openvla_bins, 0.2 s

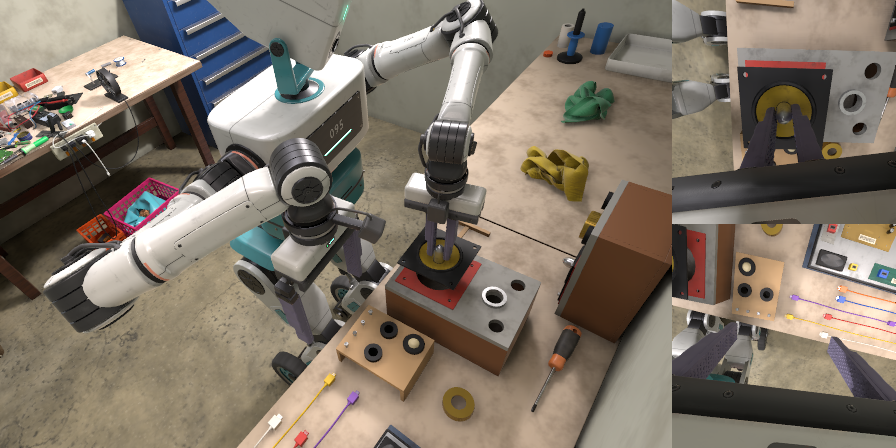R -8 119 664, 13 69 72, -55 65 -52, 128. L 204 51 833, 12 68 72, 89 25 -39, 21. Base. Camera 853, -12 -69 -72

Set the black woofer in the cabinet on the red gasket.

128 128 128 128 128 128 255 128 130 130 128 128 128 20 128 128 128
